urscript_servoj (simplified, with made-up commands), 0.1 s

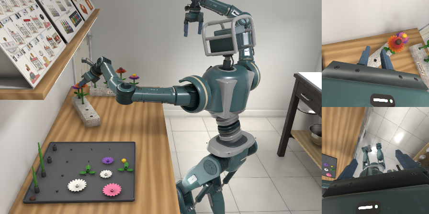R joints 160 15 -131 67 -26 108 -143, 395 -132 485, 0 0 -100, 0 -100 0, 110. L joints 97 62 -86 79 -121 67 48, 634 490 230, 65 32 -69, 44 -90 0, 31. Torso joints 386. Base. Camera -841 1236 899, 66 -61 -45, -66 -75 4
right: servoj([2.7885, 0.2574, -2.2857, 1.1656, -0.4533, 1.8914, -2.4941])
right: rq_move(0)
left: servoj([1.6893, 1.0825, -1.5076, 1.3823, -2.1175, 1.1677, 0.8352])
left: rq_move(184)
set_torso([0.386])
set_base([0.000, 0.000, 0.0000])

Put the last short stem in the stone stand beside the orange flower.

right: servoj([2.7893, 0.2575, -2.2857, 1.1665, -0.4538, 1.8909, -2.4939])
left: servoj([1.6809, 1.2216, -1.4991, 1.5166, -2.1496, 1.2092, 0.8994])
